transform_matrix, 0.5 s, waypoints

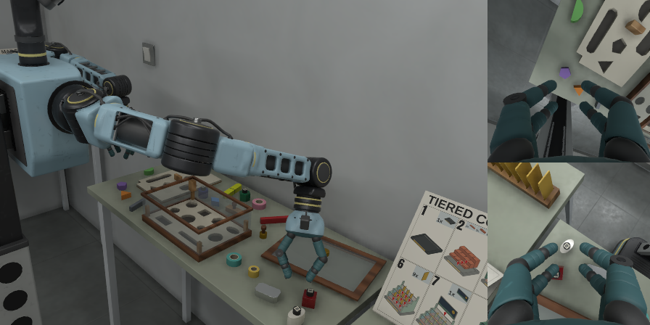R 322 -637 113, -39 -27 -88, -57 82 0, 30, tips 19 -23 131, 19 23 131, -19 23 131, -19 -23 131. L 339 141 139, 0 0 -100, 47 -88 0, 34, tips 19 25 131, 19 -25 131, -19 -25 131, -19 25 131. Base. Camera -318 -1092 704, 65 65 -40, 72 -69 4
right matrix: -0.722 -0.573 -0.388 0.322 -0.506 0.819 -0.268 -0.637 0.472 0.003 -0.882 0.113; gripper: 0.030; thumb: 0.019 -0.023 0.131; index: 0.019 0.023 0.131; middle: -0.019 0.023 0.131; ring: -0.019 -0.023 0.131
left matrix: 0.881 0.474 0.001 0.339 0.474 -0.881 0.001 0.141 0.002 0.000 -1.000 0.139; gripper: 0.034; thumb: 0.019 0.025 0.131; index: 0.019 -0.025 0.131; middle: -0.019 -0.025 0.131; ring: -0.019 0.025 0.131
base: 0.000 0.000 0.000

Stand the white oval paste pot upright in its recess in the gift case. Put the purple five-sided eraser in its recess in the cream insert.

right matrix: -0.722 -0.574 -0.386 0.318 -0.506 0.819 -0.271 -0.645 0.471 0.000 -0.882 0.072
left matrix: 0.867 0.498 0.000 0.330 0.498 -0.867 0.003 0.147 0.001 -0.003 -1.000 0.061; gripper: 0.036; thumb: 0.019 0.026 0.131; index: 0.019 -0.027 0.131; middle: -0.019 -0.027 0.131
